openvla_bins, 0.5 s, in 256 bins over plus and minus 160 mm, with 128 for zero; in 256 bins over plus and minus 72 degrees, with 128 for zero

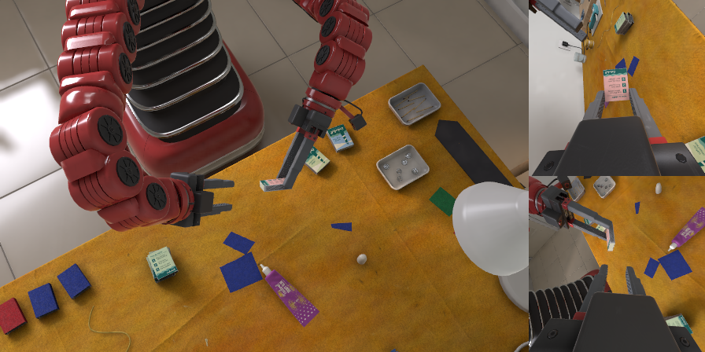R -68 34 1003, 48 -2 88, -10 99 8, 30. L 41 4 1083, -42 90 14, -21 -24 95, 40. Camera 1114, 2 -38 -92

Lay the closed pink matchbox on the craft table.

126 129 128 128 128 128 94 125 139 150 175 89 99 118
